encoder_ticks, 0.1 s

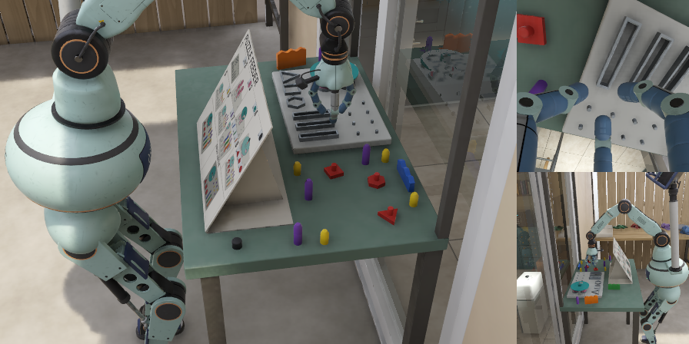R joints 4 35 94 5 43 -90, 528 -20 105, 2 5 -100, 13 99 5, 34, tips 0 -25 147, 22 13 147, -22 13 146. Torso joints 284. Base. Camera 219 -1295 978, 7 77 -63, 99 -12 -3
2088,2451,3113,2107,2537,1029,34,0,-25,147,22,13,147,-22,13,146,284,0,0,2048

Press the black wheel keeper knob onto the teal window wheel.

2150,2442,3146,2122,2519,938,34,0,-25,147,22,13,147,-21,13,147,284,0,0,2048
